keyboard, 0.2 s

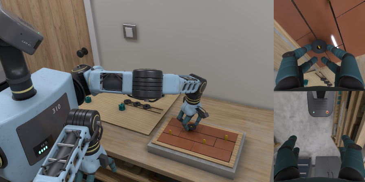R -161 620 526, 0 100 0, 48 0 88, 112, tips 19 -66 131, 19 66 131, -19 66 131, -19 -66 131. L 178 751 937, -7 99 13, -85 1 -52, 36, tips 19 26 131, 19 -27 131, -19 -12 128, -19 12 128. Base. Camera 832, -4 52 86, 100 7 0

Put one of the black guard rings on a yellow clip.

L> d1 f7 x14 thumb 0 7 1 index 0 -12 3
